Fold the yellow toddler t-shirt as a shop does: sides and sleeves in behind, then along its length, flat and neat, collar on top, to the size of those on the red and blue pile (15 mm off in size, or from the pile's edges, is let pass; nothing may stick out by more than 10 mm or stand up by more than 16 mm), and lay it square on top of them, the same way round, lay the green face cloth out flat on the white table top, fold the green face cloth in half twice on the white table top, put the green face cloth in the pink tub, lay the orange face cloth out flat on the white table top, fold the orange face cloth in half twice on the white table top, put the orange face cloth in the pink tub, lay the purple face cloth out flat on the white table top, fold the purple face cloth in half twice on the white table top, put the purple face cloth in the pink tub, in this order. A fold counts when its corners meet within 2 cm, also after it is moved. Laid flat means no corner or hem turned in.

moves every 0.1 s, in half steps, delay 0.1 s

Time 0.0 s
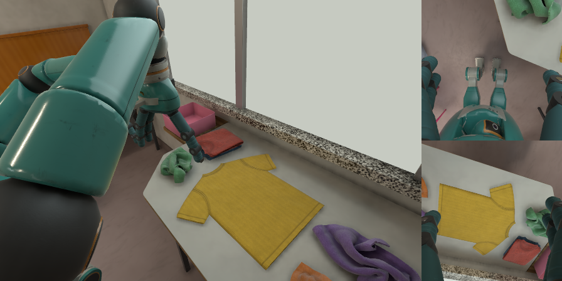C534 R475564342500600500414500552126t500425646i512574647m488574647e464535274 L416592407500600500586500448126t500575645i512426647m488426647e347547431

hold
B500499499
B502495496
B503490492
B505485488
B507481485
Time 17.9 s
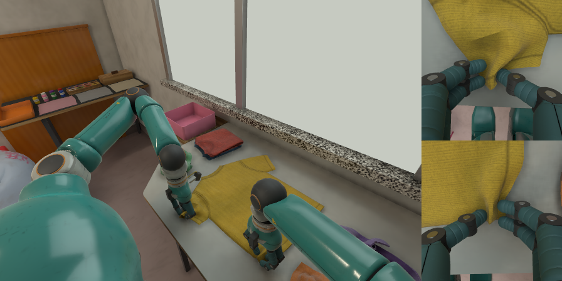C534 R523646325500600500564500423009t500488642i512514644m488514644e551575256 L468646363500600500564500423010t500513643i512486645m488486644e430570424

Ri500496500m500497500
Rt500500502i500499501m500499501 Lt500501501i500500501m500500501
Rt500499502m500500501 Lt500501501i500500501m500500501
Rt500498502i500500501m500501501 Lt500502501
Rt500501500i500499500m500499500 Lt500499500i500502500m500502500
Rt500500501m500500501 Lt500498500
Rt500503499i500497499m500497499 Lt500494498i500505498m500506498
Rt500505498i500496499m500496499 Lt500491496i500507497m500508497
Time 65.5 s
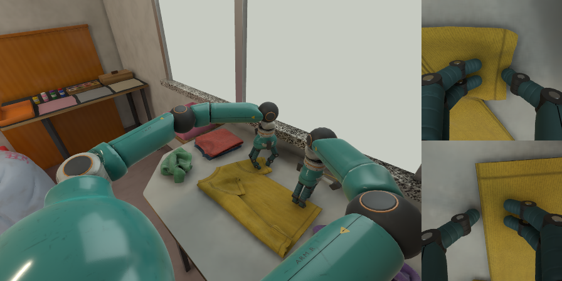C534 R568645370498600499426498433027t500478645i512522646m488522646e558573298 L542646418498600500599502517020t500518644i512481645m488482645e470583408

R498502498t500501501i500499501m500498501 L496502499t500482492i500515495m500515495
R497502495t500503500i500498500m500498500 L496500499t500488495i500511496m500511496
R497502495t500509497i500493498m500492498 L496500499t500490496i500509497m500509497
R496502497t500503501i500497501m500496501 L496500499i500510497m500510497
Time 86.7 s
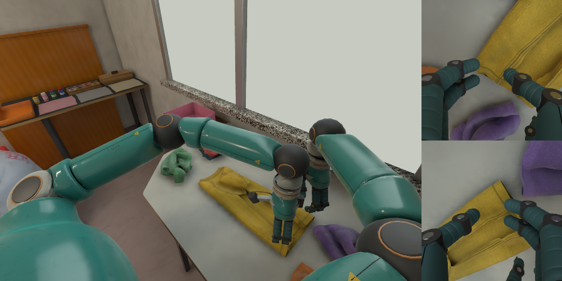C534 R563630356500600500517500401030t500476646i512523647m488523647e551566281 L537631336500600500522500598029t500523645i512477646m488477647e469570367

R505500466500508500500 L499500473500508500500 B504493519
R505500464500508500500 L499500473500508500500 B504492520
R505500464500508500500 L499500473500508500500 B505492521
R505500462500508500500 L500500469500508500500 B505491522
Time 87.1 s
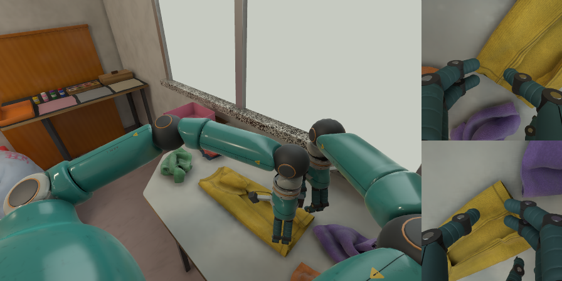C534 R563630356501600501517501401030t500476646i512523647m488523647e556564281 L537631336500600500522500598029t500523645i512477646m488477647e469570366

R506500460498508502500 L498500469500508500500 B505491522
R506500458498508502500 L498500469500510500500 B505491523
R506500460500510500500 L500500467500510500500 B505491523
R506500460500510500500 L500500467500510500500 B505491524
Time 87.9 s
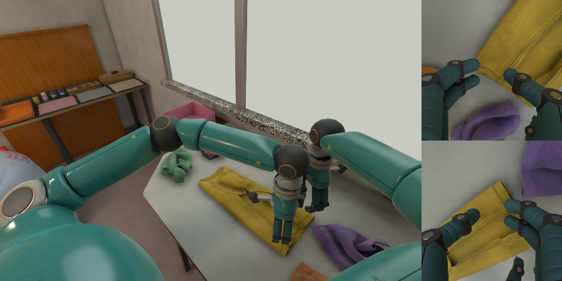C534 R563630356500600501517501401030t500476646i512523647m488523647e569562281 L537631336501600501522499597029t500523645i512477646m488477647e468569364

R507500456500510500500 L499500465500510502500 B506490524
R506500458498510500500 L498502467500510502500 B506491524
R506500458498510500500 L500502469500508500500 B505491524
R504500460500508502500 L498500467500508500500 B505491524
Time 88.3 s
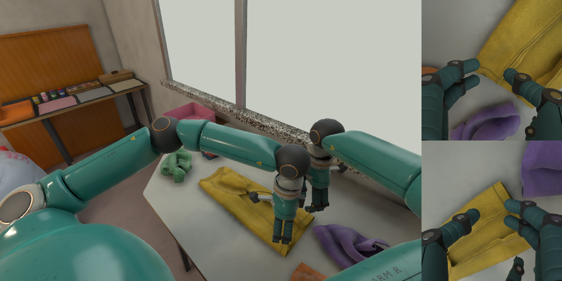C534 R563630356501600500517500401030t500476646i512523647m488523647e576562282 L537632337500600501522499597029t500523645i512477646m488477647e468569363

R504500458500508502500 L498498467500510500500 B505491524
R506500460500510500500 L500500469500510500500 B505491523
R505500462500510500500 L500500471498508500500 B505491522
R505500462500508500500e503496466 L498500469498508500500 B505492521
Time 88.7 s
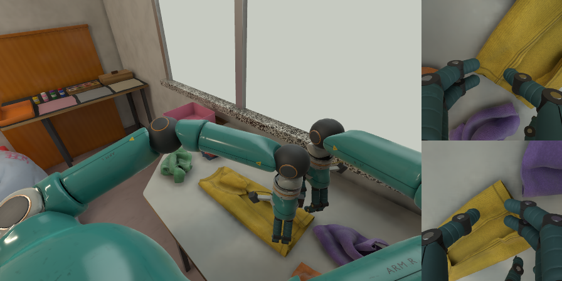C534 R563630356500600501517501401030t500476646i512523647m488523647e581563283 L537631337500600501522499598029t500523645i512477646m488477647e467569362

R505500464498508500500 L500500471500508500500 B505492521
R505500466498508500500 L499500475500508500500 B505492520
R506500469500508500500 L499500475500508500500 B504493519
R504500470500508500500 L499500475500508500500 B504493518
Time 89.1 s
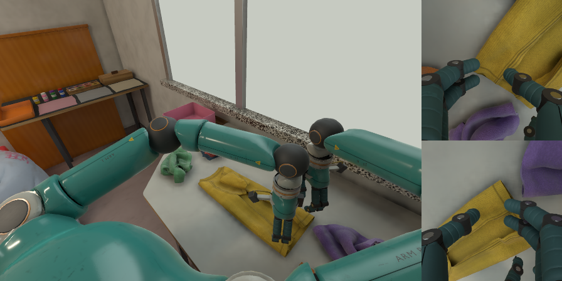C534 R563630356500600500517500401030t500476646i512523647m488523647e586563285 L537631337500600500522500598029t500523645i512477646m488477647e467569362

R502500470500506500500 L498500477500508500500 B504493517
R503500472500506500500 L500500480500506500500 B503494516
R505500474500506500500 L502500480500506500500 B503495514
R502500478500504500500 L498500481 B503495513
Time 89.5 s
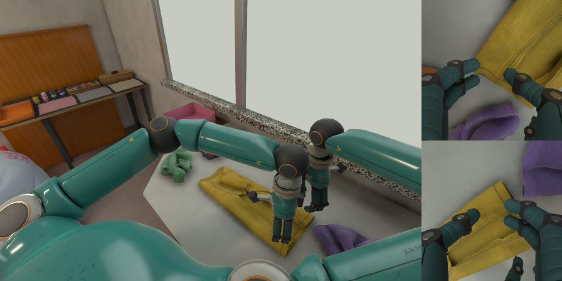C534 R563630356500600501517501401030t500476646i512523647m488523647e590564286 L537631337500600500522500598029t500523645i512477646m488477647e467568362

R502500480498504500500 L499500484500504500500 B503495512
R504500482498504500500 L501500486500504500500 B502495511
R503500484500504500500 L500500488500504500500 B502496509
R503500486500504500500 L498500489500504500500 B502497508
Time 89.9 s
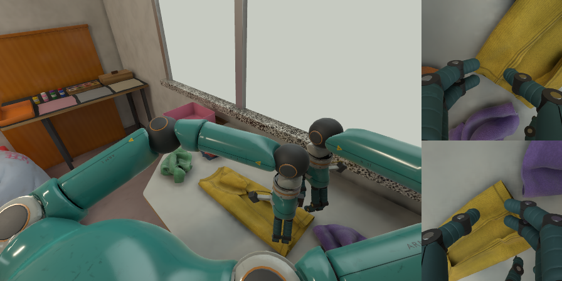C534 R563630356501600500517500401030t500476646i512523647m488523647e592565287 L537631337501600500522499598029t500523645i512477646m488477647e467568361

R502500488 L500500492 B501498507
R500500492500502500500 L499500494500502500500 B501498505
R499500494 B501499503
L500500498
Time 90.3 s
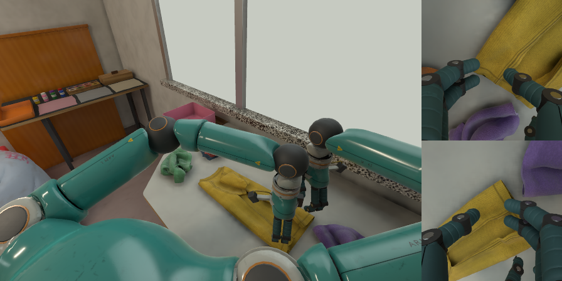C534 R562630356501600500517500401030t500476646i512523647m488523647e594566288 L536631337501600501522499598029t500523645i512477646m488477647e466568361

R500500500
hold
hold
hold
R500502500500496500500 L500502500500492500500
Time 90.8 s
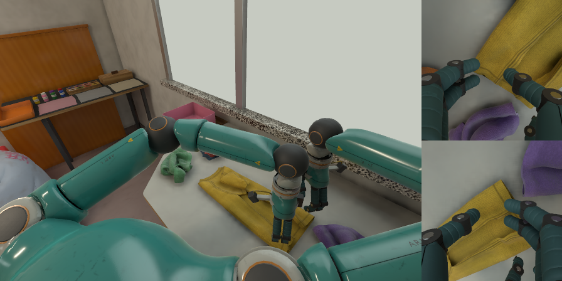C534 R562630356501600500517500401030t500476646i512523647m488523647e594566288 L536631337501600500522499598029t500523645i512477646m488477647e466568361

R500506500500492500500 L502504498500484500500
R500508500500488500500 L503506496500480500500
R500508500500486500500 L503508496500478500500
R500508500500484500500 L503508496500474500500
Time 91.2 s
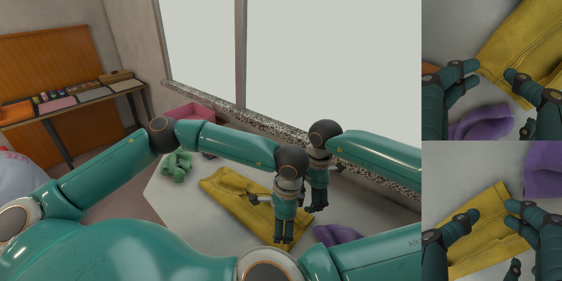C534 R563631356500600500522500403030t500476646i512523647m488523647e594566288 L537632337500600501512499599029t500523645i512477646m488477647e467568361

R500510500500484500500 L503508496500472500500
R500512498500482500500 L503510496500470500500
R500512498500482500500 L503510496500468500500
R502510498500482500500 L503510496500468500500
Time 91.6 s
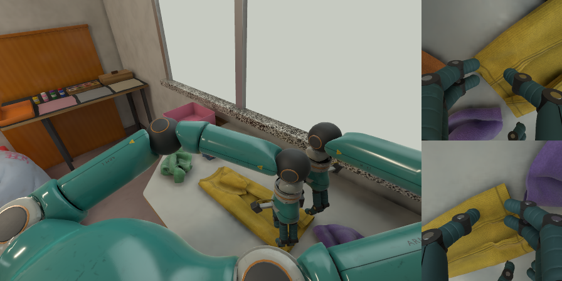C534 R563633356500600500534500406030t500476646i512523647m488523647e594567288 L537634336500600501491499600029t500523645i512477646m488477647e468568360

R502510500500482500500 L505510497500468498500
R500512500500482500500 L505508495500468498500
R500512500500482500500 L503508495500468500500
R500512500502482500500 L503510496500468500500
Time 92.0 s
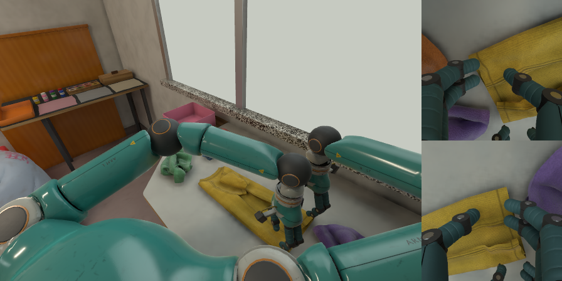C534 R563635356500600500547500412030t500476646i512523647m488523647e594567288 L538636335501600501467500594029t500523645i512477646m488477647e468568359

R500510500502482500500 L503510496500470500500
R500508498500484500500 L503508496498474500500
R502508498500486498500 L503508496498476500500
R500508500500488498500 L502508498500478500500
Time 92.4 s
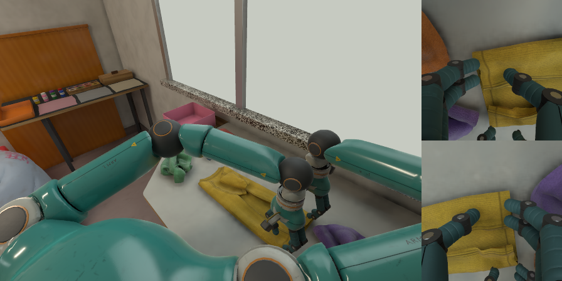C534 R563638356500600500558500419030t500476646i512523647m488523647e594568288 L539638334501600500447500585029t500523645i512477646m488477647e469569358

R500506500500490500500 L502506498500484500500
L500502500500490500500
L500500500
R500500500
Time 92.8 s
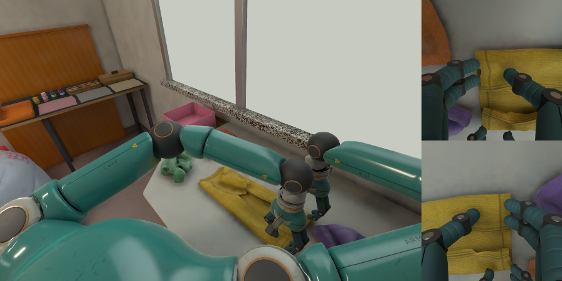C534 R563639356501600500564500423030t500476646i512523647m488523647e594568288 L539639334501600500436500577029t500523645i512477646m488477647e470569357

hold
hold
R500504500 L500502500
R502508498 L500504502
R502510498 L500504502
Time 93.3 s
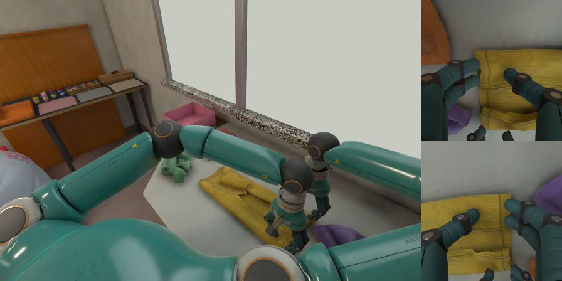C534 R563639356501600501564500423030t500476646i512523647m488523647e594568288 L539639334501600500436500577029t500523645i512477646m488477647e470569357

R500510498 L501504504
R500510498 L501504504
R500510498 L500504502
R500510498 L500504502
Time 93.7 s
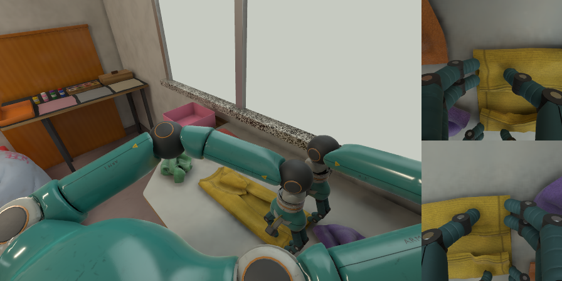C534 R563641355500600500564500423030t500476646i512523647m488523647e594569288 L539640334501600500436500577029t500523645i512477646m488477647e470570358

R500508498 L500504502500500502500
R500504498500500502500 L502504502
L500504500
R498502498 L500504500
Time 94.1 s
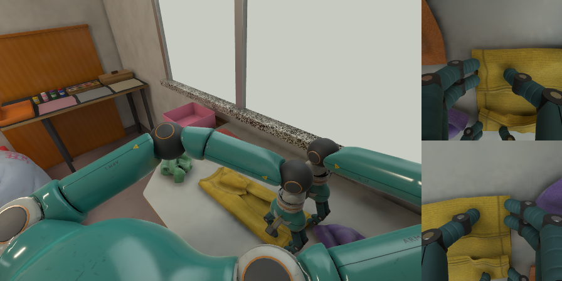C534 R563643355500600500564500423030t500476646i512523647m488523647e594569288 L539641335500600500436500577029t500523645i512477646m488477647e470570357

R496502497 L500504500
R495502497 L500504500
R493500496 L500504500
R493500495
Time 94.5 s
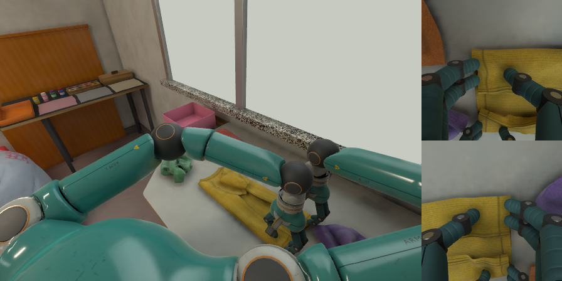C534 R563643354500600500564500423030t500476646i512523647m488523647e595569288 L539642335500600500436500577029t500523645i512477646m488477647e470571357

R493500495 L500502500
R493500495 L500502500
R493500495
R495500495 L500502500
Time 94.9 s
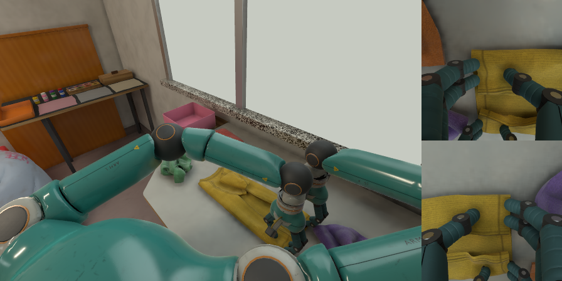C534 R561643353500600500564501423030t500476646i512523647m488523647e595569287 L539642335500600500436500577029t500523645i512477646m488477647e470571358

R497500495
hold
R498500500
hold
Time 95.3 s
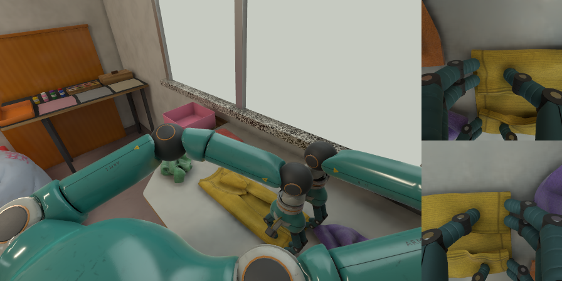C534 R560643352500600500564501423030t500476646i512523647m488523647e595569287 L539643335500600500436500577029t500523645i512477646m488477647e470571358

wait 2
R500504500498500500500 L500504500
R500506500 L500506500
R500508500498500498500 L500510500498500498500
R500508500 L500510500
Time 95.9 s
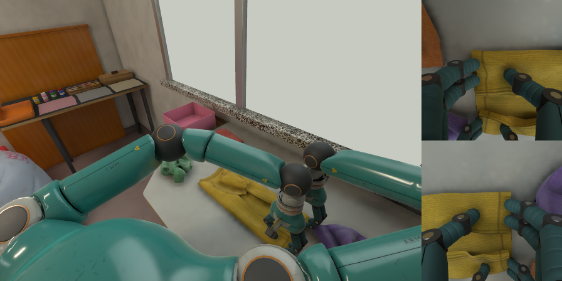C534 R560644352500600499564500423030t500476646i512523647m488523647e595569288 L539644335500600500436500577029t500523645i512477646m488477647e470571358

R500508500 L500510500
R500508500498500500500 L500510500498500500500
L500510500
R502508500
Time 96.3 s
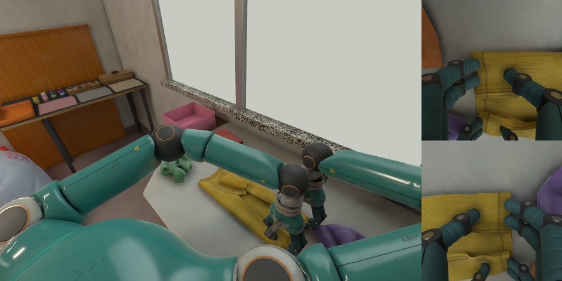C534 R560645352501600499564498423029t500477646i512523646m488523647e594569289 L539645335501600499436502577029t500523645i512478646m488477646e470572358

Rt500499500i500499500
Lt500501501
R500508500t500501500
Rt500507498i500496499m500495499 L498508500t500495499i500504499m500504499
R500506502t500513495i500491497m500490497 L498508502t500488496i500509497m500509497
R497506504t500520492i500485495m500484495 L497508504t500480492i500515495m500516495
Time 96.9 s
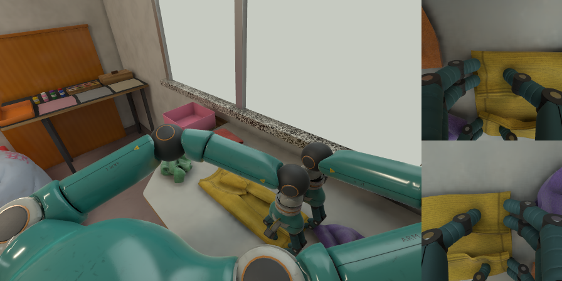C534 R560645352501600499564498423025t500480645i512521646m488521646e594569289 L539645335501600499436501577025t500521645i512479646m488479646e469572359

R497506504t500520491i500484494m500484494 L497506504t500479491i500516494m500517494
R497504504t500515494i500487496m500487496 L497504504i500513496m500514496
R497502504t500511496i500489497m500490497 L497502504t500490496i500510497m500510497
R497500505m500490497 L497502505t500491497i500509498
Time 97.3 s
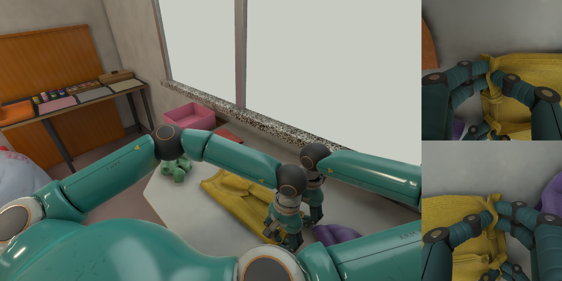C534 R559646353501600498564498423000t500493640i512511643m488510643e594569290 L539645336501600499436502577000t500506639i512490642m488491643e469572360

Rt500511495i500489497m500489496 L497502505t500490496i500510497m500510497
R497502504t500512494i500488496m500488496 L497502505t500489495i500511496m500511496
R497502505t500513494 L497502504t500488495
L497504504i500512496m500512495
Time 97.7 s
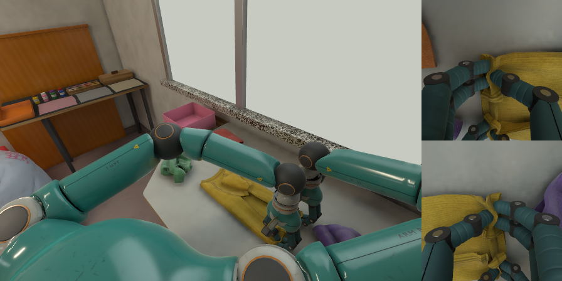C534 R559645354501600498564498423000t500493641i512510644m488510644e594569291 L538645336501600499436502577000t500506641i512491643m488491644e468572360

R497504505t500514493i500488495m500487495 L495504505t500487494
Ri500487495 L495504505i500513495m500513495
R497504505t500514493 L497504505t500486493i500513495m500514495
R497504505 L497504505i500514494m500514494
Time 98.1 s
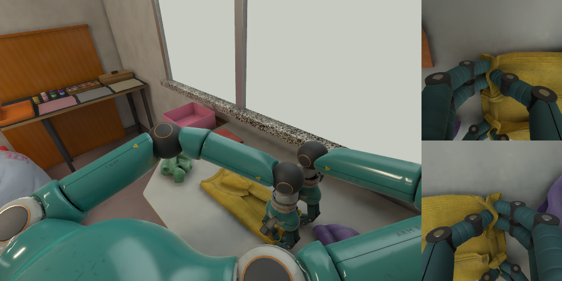C534 R558645354501600498564498423000t500494641i512510644m488510644e594569292 L537645337501600498436502577000t500506641i512491644m488491644e468572361

Rm500486494 L497504505m500514494
Rt500515492i500486494 Lt500485492
R500504502 Li500514494m500515493
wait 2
R498498502 L497498504
R497490504502500500500 L497490504502500502500
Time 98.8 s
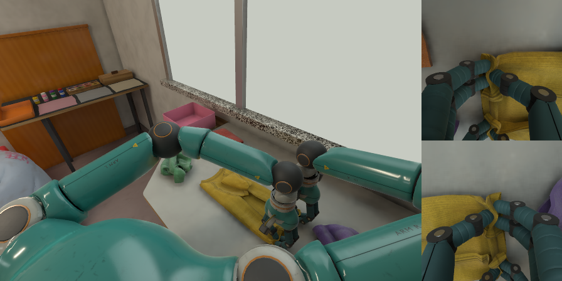C534 R558645355501600498564498423000t500494642i512510644m488510644e594569293 L537645338501600498436502577000t500506642i512491645m488491645e467572362

R497482504502500502500 L497484504i500514494
R497476504502500502500m500486494 L498478502502500500500i500514494
R497476504 L495474505502500500500
R495476505502500500500e496486499 L495474505
